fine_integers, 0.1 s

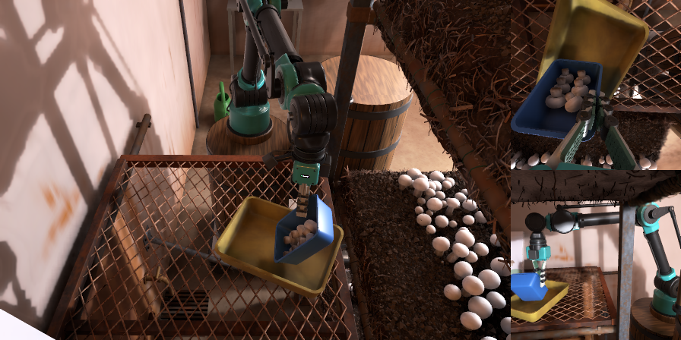R 73 658 1055, -1 6 -100, -20 -98 -6, 2. Camera 180 1212 1714, 0 -72 -70, -100 -1 0
7325,65816,105547,-30672,3134,196,178

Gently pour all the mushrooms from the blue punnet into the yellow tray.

7854,65628,104108,-30474,3151,1573,0
